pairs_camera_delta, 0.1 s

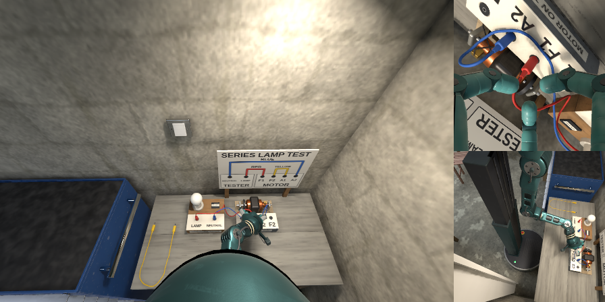R 117 323 846, 13 15 98, -96 28 8, 28, tips 0 -22 136, 19 11 137, -20 12 136. Base. Camera 954, 0 -67 -74

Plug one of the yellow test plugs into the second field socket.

position x=-25 y=+5 z=-24 rotation rx=+2.3 ry=-1.1 rz=+10.3 grip=-1 thumb thumb_x=+0 thumb_y=+0 thumb_z=+0 index index_x=-1 index_y=+0 index_z=+0 middle middle_x=+1 middle_y=+0 middle_z=+0
